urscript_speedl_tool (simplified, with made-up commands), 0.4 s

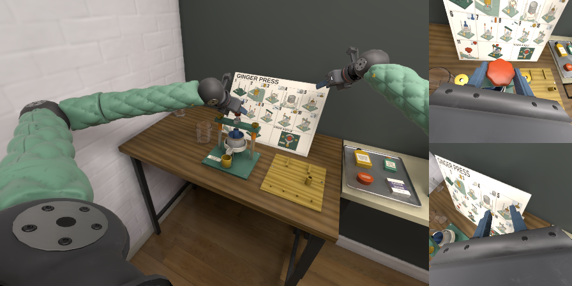R 465 291 823, -19 60 77, 97 -1 24, 39. L 99 368 752, 54 61 59, 74 -1 -67, 55. Base. Head 41 35. Camera 609, 0 58 81, 100 0 0

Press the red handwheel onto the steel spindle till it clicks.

right: speedl(in_tool([0.000, 0.000, 0.000, 0.00, 0.00, 0.00]), a=5)
right: rq_move(164)
left: speedl(in_tool([-0.020, -0.001, 0.016, 0.00, 0.00, 0.00]), a=5)
left: rq_move(157)
set_base([0.000, 0.000, 0.000])
set_head([0.00, 0.00])
